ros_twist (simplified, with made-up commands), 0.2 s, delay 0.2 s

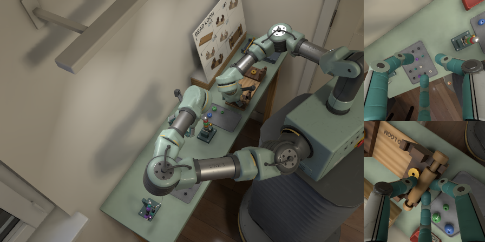R 466 -17 66, 14 -38 -91, -32 86 -41, 20, tips 0 -22 147, 12 11 145, -12 11 144. L 405 326 261, 35 11 -93, 34 -94 2, 42, tips 0 29 147, 25 -14 147, -25 -14 146. Base. Camera -197 658 1309, 49 -27 -83, -62 -78 -11

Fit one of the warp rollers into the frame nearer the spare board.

right_twist: {linear: {x: 0.000, y: -0.002, z: -0.006}, angular: {x: 0.00, y: 0.00, z: 0.00}}
right_gripper: {position: 0.006}
right_thumb: {thumb_x: 0.000, thumb_y: 0.000, thumb_z: 0.000}
right_index: {index_x: 0.000, index_y: 0.000, index_z: 0.000}
right_middle: {middle_x: 0.000, middle_y: 0.000, middle_z: 0.000}
left_twist: {linear: {x: 0.000, y: 0.000, z: 0.000}, angular: {x: 0.00, y: 0.00, z: 0.00}}
left_gripper: {position: 0.042}
left_thumb: {thumb_x: 0.000, thumb_y: 0.000, thumb_z: 0.000}
left_index: {index_x: 0.000, index_y: 0.000, index_z: 0.000}
left_middle: {middle_x: 0.000, middle_y: 0.000, middle_z: 0.000}
cmd_vel: {linear: {x: 0.000, y: 0.000}, angular: {z: 0.00}}
